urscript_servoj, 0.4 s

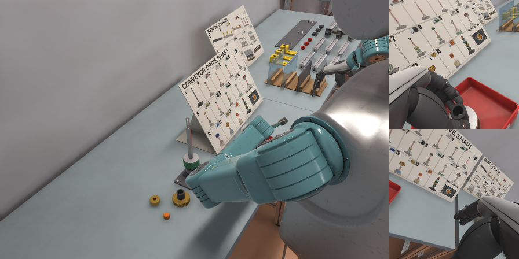R joints 51 86 -59 134 47 -60 59, 404 -338 213, 0 0 -100, 100 0 0, 96, tips 15 -12 123, 21 106 124, 4 106 125. L joints 49 9 -77 84 12 -57 88, 481 -93 57, -1 -42 -91, -100 2 0, 24, tips 15 -27 125, 24 -66 126, 7 -67 126. Torso joints 352. Base. Camera -194 554 844, 69 -39 -61, -54 -84 -6
servoj([0.8885, 1.5049, -1.0328, 2.3465, 0.8249, -1.0426, 1.0271]) # right
rq_move(0) # right
set_thumb([0.015, -0.012, 0.123]) # right
set_index([0.021, 0.106, 0.124]) # right
set_middle([0.004, 0.106, 0.125]) # right
servoj([0.8498, 0.1557, -1.3417, 1.4653, 0.2132, -0.9881, 1.5328]) # left
rq_move(190) # left
set_thumb([0.015, -0.027, 0.125]) # left
set_index([0.024, -0.066, 0.126]) # left
set_middle([0.007, -0.067, 0.126]) # left
set_torso([0.352])
set_base([0.000, 0.000, 0.0000])

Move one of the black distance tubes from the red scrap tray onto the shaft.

servoj([0.8429, 0.1526, -1.3424, 1.4527, 0.2034, -0.9769, 1.5354]) # left
rq_move(244) # left
set_thumb([0.016, -0.041, 0.121]) # left
set_index([0.023, -0.058, 0.124]) # left
set_middle([0.006, -0.060, 0.123]) # left
